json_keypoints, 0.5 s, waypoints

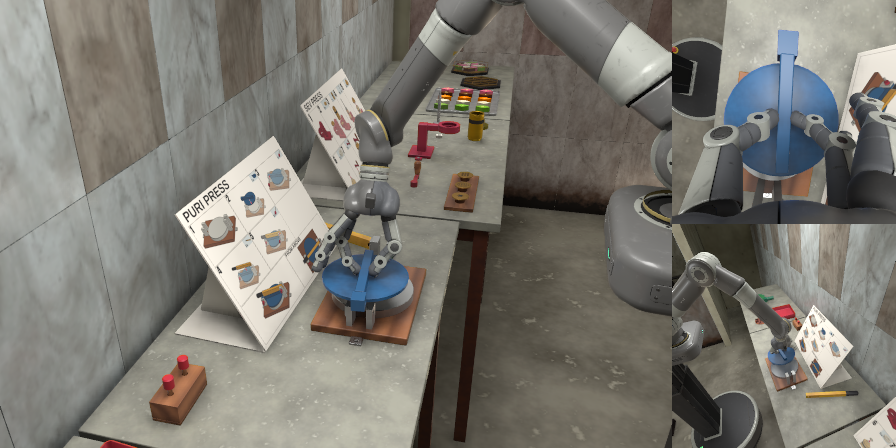R 591 -56 126, -3 40 -92, 98 17 4, 12, tips 0 -18 175, 30 94 176, 0 17 177, -30 94 176. Base. Camera 284 984 784, 30 -84 -46, -94 -33 -1
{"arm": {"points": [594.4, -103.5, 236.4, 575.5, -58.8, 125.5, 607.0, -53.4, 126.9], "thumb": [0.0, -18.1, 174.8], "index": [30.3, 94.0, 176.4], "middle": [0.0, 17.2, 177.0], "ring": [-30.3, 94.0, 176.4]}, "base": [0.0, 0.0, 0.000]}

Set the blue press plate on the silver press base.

{"arm": {"points": [589.7, -154.7, 222.9, 581.5, -107.8, 112.3, 601.4, -106.3, 113.3], "thumb": [0.0, 6.2, 163.1], "index": [30.3, 94.9, 176.2], "middle": [0.0, -21.4, 154.9], "ring": [-30.3, 94.9, 176.2]}, "base": [0.1, 0.0, 0.000]}
